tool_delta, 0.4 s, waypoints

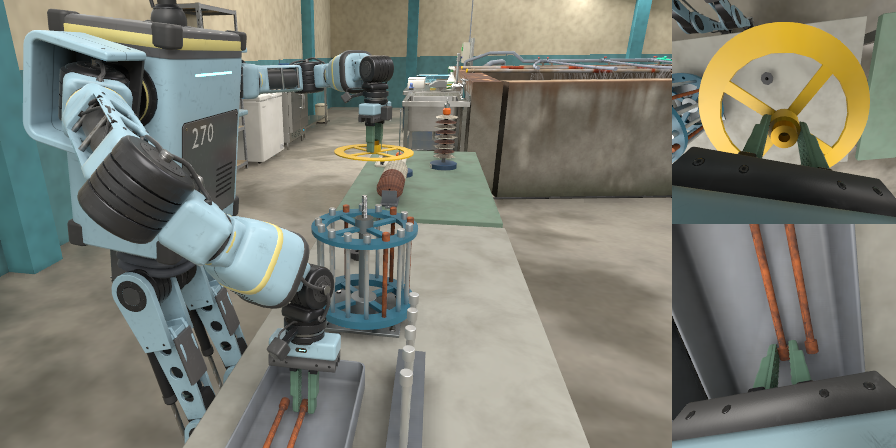R -59 551 638, -3 98 -17, -98 0 19, 15. L 105 246 1317, -1 100 1, 51 0 86, 37. Base. Camera 571, 0 34 94, 100 1 0

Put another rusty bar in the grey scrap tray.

R500500498500500500510 L500500498500500500491 B500500500
